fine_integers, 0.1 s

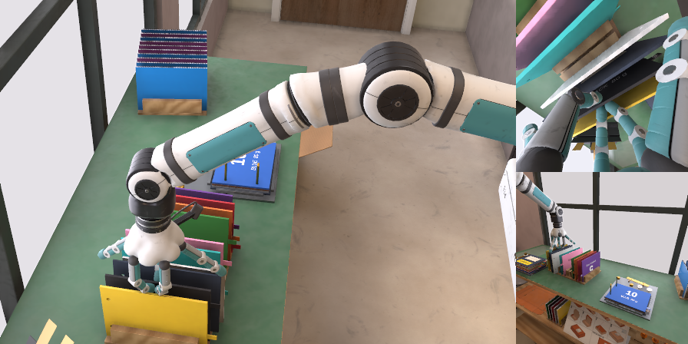R 753 112 153, 0 0 -100, -4 100 0, 10, tips 0 -13 146, 114 -37 128, 8 11 146, -8 10 146, -113 -37 129. Base. Camera 462 921 1076, 11 -78 -61, -98 -19 6
75277,11197,15310,682,-31396,6,1048,0,-1330,14593,11398,-3696,12798,779,1050,14625,-823,1050,14590,-11310,-3689,12889,0,0,0

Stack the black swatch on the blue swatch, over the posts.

75214,11226,15028,671,-31397,-14,1212,0,-1438,14646,11300,-3663,12901,783,1092,14667,-763,1098,14705,-11323,-3647,12878,2,-18,1
